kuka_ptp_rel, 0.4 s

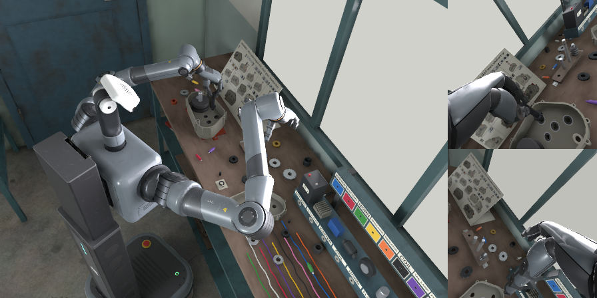R joints 52 101 -21 125 92 -79 46, 517 -299 352, 0 0 -100, 100 0 0, 96, tips 17 -13 122, 29 106 124, 6 107 125, -18 107 121. L joints 55 55 -36 106 73 -72 11, 626 114 208, 3 -3 -100, -72 69 -5, 5, tips 17 -36 123, 25 -58 125, 6 -56 124, -14 -42 56. Torso joints 587. Base. Camera -339 -763 1303, 51 42 -75, 68 -74 5

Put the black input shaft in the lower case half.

R: PTP_REL {A1 0.04, A2 -0.09, A3 -0.04, A4 -0.02, A5 -0.06, A6 -0.06, A7 0.02}
L: PTP_REL {A1 -3.67, A2 3.98, A3 3.33, A4 0.45, A5 3.22, A6 0.86, A7 -4.36}
L: GRIP(0.0)
